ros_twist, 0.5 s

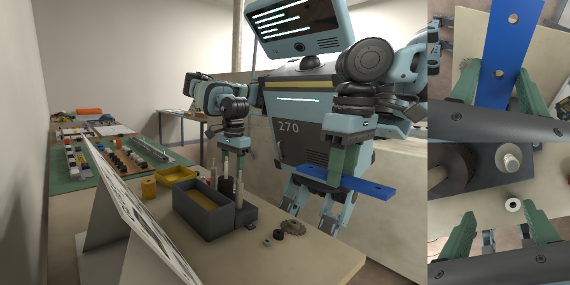R 411 -43 104, 0 0 -100, 1 -100 0, 60. L 438 301 208, 1 -1 -100, 100 -2 1, 44. Base. Camera 873 472 369, -58 -78 -24, -80 59 2

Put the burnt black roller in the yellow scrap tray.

right_twist: {linear: {x: 0.114, y: 0.072, z: 0.092}, angular: {x: 0.00, y: 0.00, z: 0.00}}
right_gripper: {position: 0.060}
left_twist: {linear: {x: 0.000, y: 0.000, z: 0.000}, angular: {x: 0.00, y: 0.00, z: 0.00}}
left_gripper: {position: 0.033}
cmd_vel: {linear: {x: 0.000, y: 0.000}, angular: {z: 0.000}}
